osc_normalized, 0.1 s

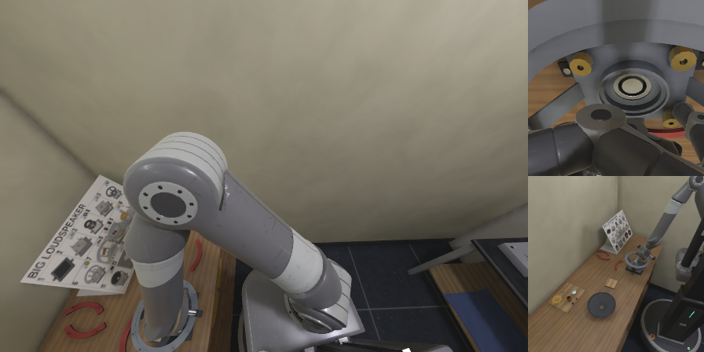R 145 460 75, 18 36 -92, -94 34 -5, 17, tips 0 29 122, 30 -53 61, 0 70 182, -30 -55 58. Base. Camera 16 141 864, 64 -13 -75, -20 -98 0

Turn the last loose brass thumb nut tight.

[0.022, 0.030, -0.003, 0.000, 0.000, 0.000, 0.79, 0.000, 0.000, 0.000, 0.000, 0.000, 0.000, 0.000, 0.000, 0.000, 0.000, 0.000, 0.000, 0.000, 0.000, 0.000]
